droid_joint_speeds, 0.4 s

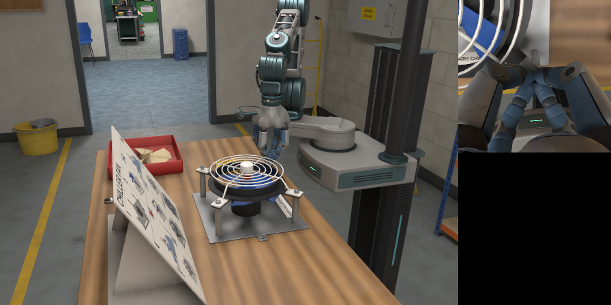R joints 35 -91 -13 139 0 54 -167, 324 92 122, 0 0 -100, -74 -68 0, 6, tips 0 -13 157, 13 0 158, 0 12 158, -13 0 158. Torso joints 598. Base. Camera 723 1159 597, -23 -90 -38, -97 25 -1

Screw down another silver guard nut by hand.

[-0.03, 0.02, 0.00, 0.03, 0.01, -0.03, 1.92, 0.97, 0.000, 0.000, 0.000, 0.000, 0.000, 0.000, 0.000, 0.000, 0.000, 0.000, 0.000, 0.000, -0.001, 0.000, 0.000, 0.000]
